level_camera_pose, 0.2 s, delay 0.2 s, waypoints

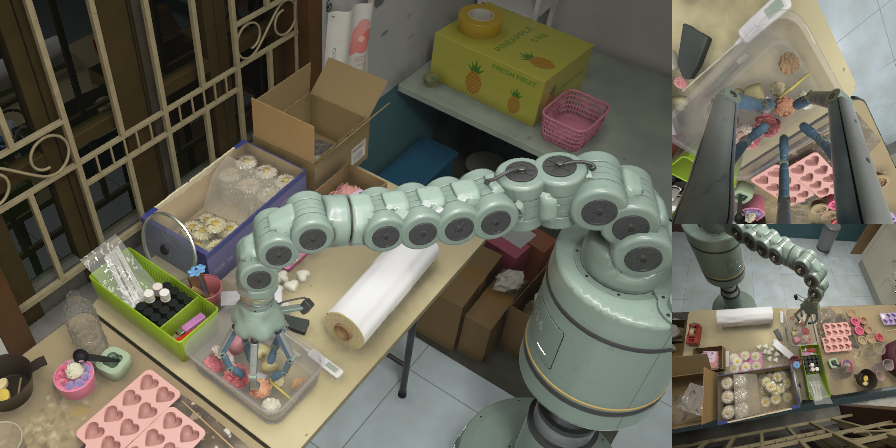R -127 1153 773, -4 100 -6, -64 -7 -77, 51, tips 0 -32 192, 30 -10 191, 18 25 191, -18 25 191, -30 -10 191. Camera 1977, 1 70 71, 100 -2 0
R468788443496600494436493423051t500500500i500500500m500500500r500500500l500500500

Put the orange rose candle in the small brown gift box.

R468798443495600494437492423051i501499500l499499500
